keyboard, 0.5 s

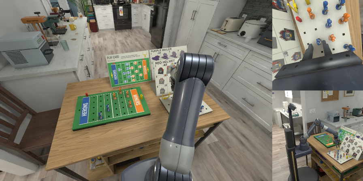R 318 601 591, 32 94 11, 32 1 -95, 34. Base. Head -14 44. Camera 726, 0 69 72, 100 0 0

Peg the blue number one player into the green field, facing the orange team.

> d5 f3 w1
